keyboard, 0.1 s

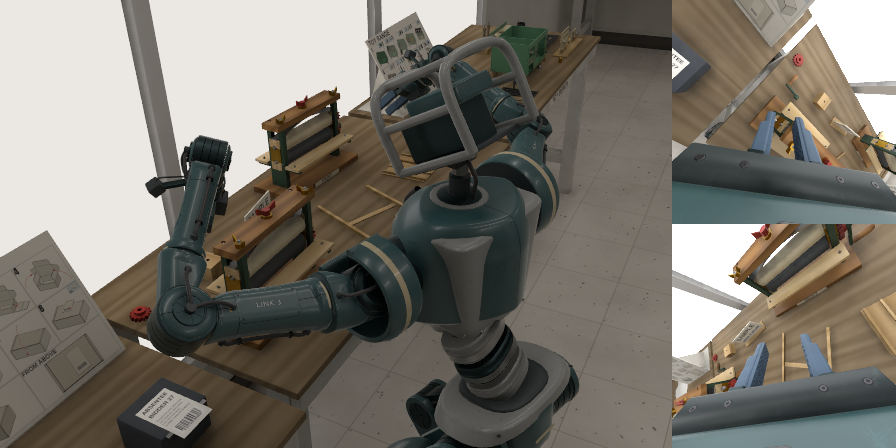R 93 713 1788, -72 68 14, 57 46 68, 46. L -302 678 1129, -31 89 32, -1 -35 94, 25. Base. Camera 986, -3 51 86, 100 5 0

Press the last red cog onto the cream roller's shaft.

B 0 -1 0.3
